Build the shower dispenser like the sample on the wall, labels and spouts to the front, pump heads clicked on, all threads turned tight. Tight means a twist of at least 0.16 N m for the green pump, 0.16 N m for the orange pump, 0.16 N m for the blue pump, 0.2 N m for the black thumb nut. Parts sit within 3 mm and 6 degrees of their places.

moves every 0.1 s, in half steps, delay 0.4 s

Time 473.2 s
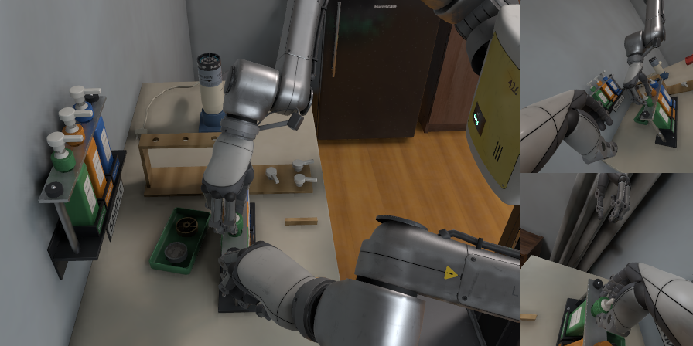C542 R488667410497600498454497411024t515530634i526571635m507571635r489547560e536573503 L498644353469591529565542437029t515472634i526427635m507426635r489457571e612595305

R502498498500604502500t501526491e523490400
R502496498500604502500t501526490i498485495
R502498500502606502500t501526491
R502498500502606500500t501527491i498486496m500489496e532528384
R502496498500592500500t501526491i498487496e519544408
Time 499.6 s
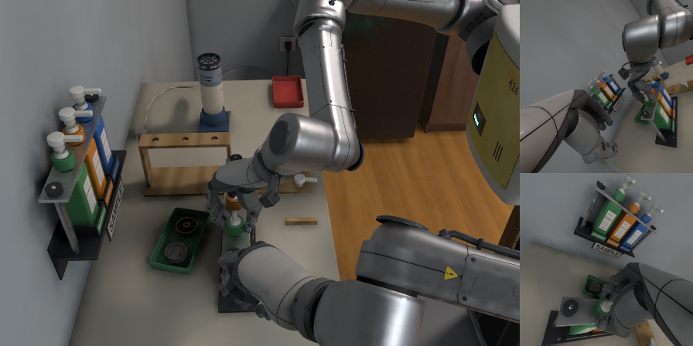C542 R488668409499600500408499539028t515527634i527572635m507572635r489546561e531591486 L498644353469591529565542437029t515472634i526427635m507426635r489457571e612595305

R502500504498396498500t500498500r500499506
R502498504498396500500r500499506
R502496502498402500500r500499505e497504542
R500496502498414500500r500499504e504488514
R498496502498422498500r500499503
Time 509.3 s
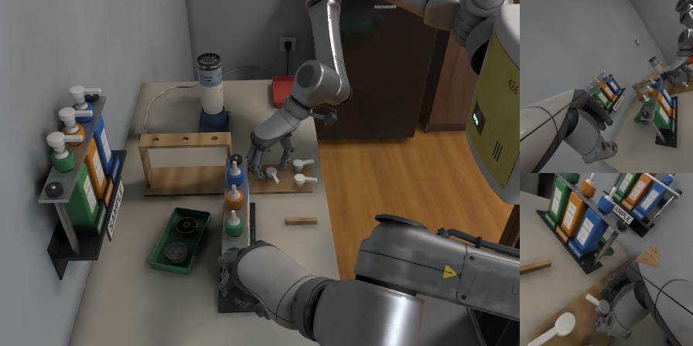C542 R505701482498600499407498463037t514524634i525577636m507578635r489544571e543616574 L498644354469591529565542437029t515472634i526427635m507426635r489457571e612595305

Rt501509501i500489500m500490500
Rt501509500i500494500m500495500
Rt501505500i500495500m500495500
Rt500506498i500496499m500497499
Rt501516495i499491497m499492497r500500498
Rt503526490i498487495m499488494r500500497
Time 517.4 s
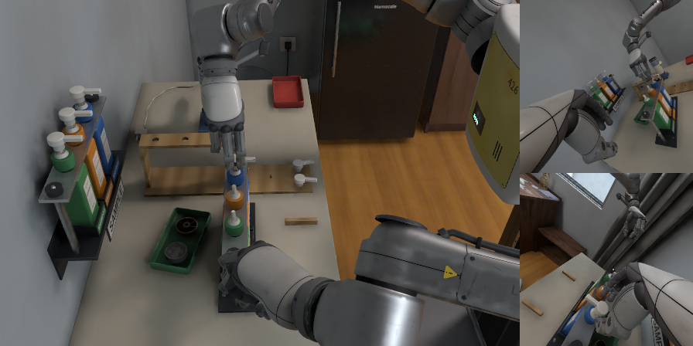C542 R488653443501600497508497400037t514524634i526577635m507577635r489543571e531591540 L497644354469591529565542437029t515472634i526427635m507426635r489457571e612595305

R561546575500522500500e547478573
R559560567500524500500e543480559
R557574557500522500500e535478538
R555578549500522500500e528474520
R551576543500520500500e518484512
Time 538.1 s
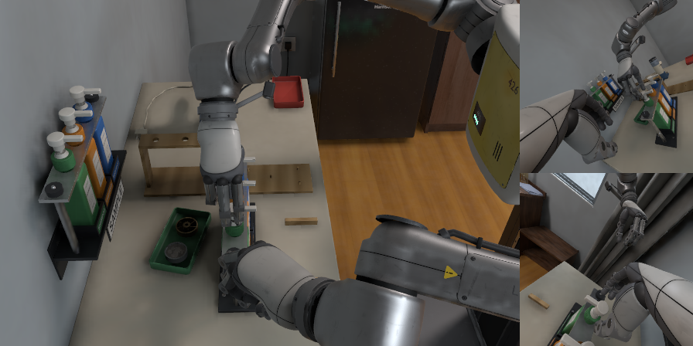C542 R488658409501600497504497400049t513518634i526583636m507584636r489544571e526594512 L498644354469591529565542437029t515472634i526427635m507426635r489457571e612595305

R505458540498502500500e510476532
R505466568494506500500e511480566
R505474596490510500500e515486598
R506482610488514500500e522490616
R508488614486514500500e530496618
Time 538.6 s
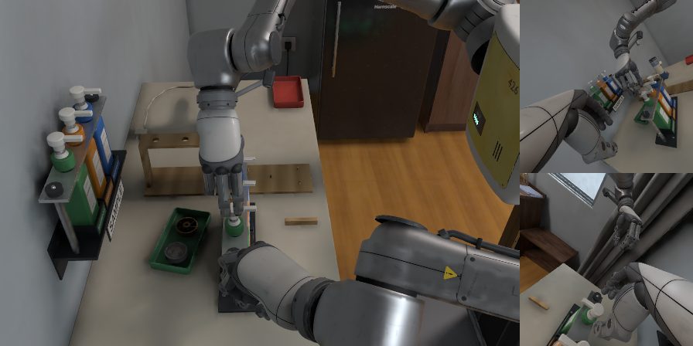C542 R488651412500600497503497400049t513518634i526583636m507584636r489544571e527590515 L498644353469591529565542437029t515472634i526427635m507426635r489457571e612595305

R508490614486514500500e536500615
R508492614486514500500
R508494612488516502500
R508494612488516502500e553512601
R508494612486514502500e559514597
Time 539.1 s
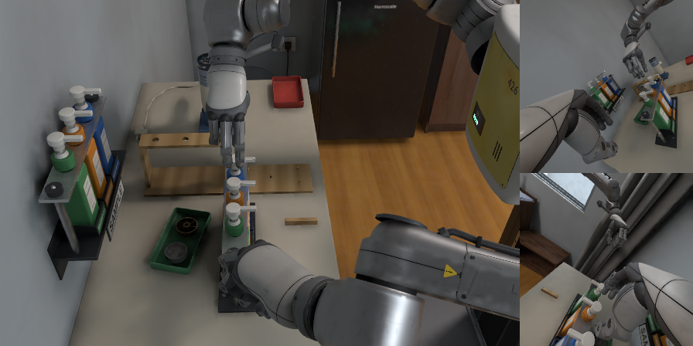C542 R489646438499599486492485401050t513518634i526583636m507584636r489544571e535586545 L498644354469591529565542437029t515472634i526427635m507426635r489457571e612595305

R508494612486514502500
R508496612488514502500
R508496612488514502500
R508498614488516504500e575526575
R510498614486516504500e579522567
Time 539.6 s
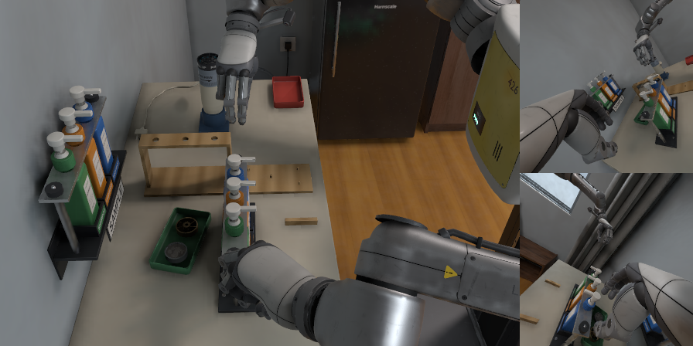C542 R491645467494596474479473406050t513518634i526583636m507584636r489544571e550589572 L498644354469591529565542437029t515472634i526427635m507426635r489457571e612595305

R510496610488514504500e577522559
R509498608490512504500e571524551
R507498594492510502500e557520537
R505498572e540514523
R503498544498502500500e520508510
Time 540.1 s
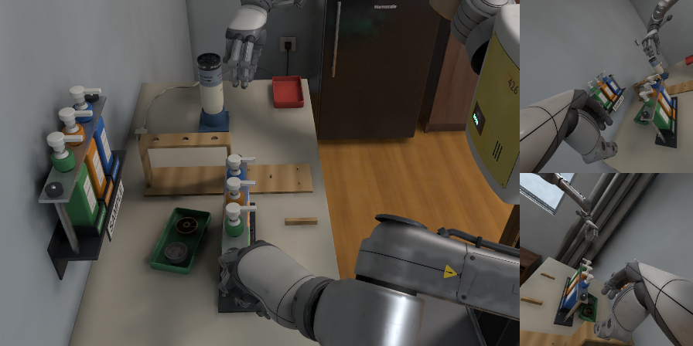C542 R493644498485592463467460414050t513518634i526583636m507584636r489544571e571595592 L498644354469591529565542437029t515472634i526427635m507426635r489457571e612595305

R502498518
hold
R502498500
hold
hold
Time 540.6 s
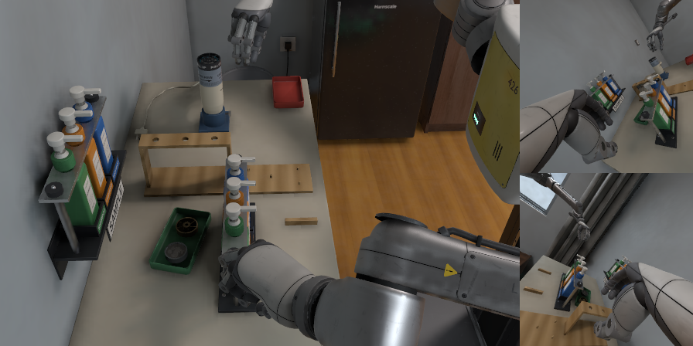C542 R493644511483590461464457417050t513518634i526583636m507584636r489544571e582598598 L498644354469591529565542437029t515472634i526427635m507426635r489457571e612595305

hold
hold
hold
hold
hold
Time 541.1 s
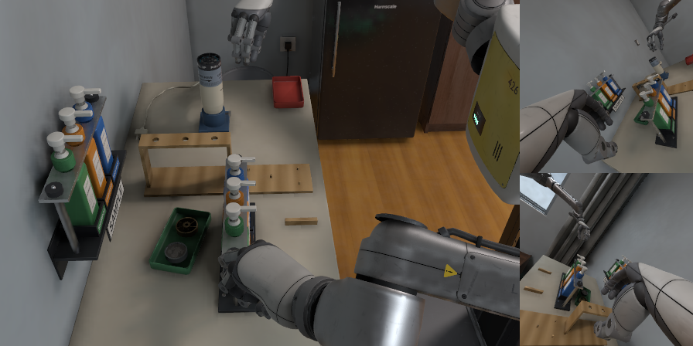C542 R493644511483590461464457417050t513518634i526583636m507584636r489544571e582598598 L498644354469591529565542437029t515472634i526427635m507426635r489457571e612595305

hold
hold
hold
hold
hold
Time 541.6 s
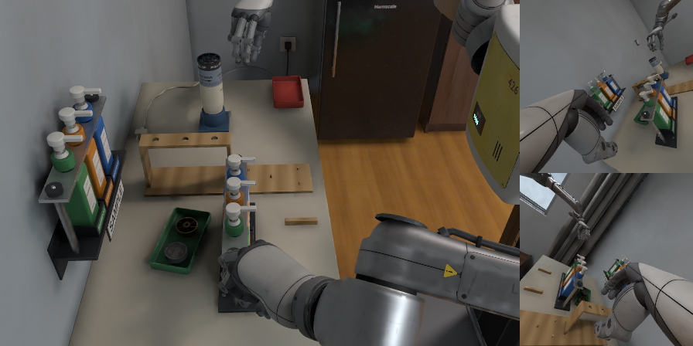C542 R493644511483590461464457417050t513518634i526583636m507584636r489544571e582598598 L498644354469591529565542437029t515472634i526427635m507426635r489457571e612595305

done
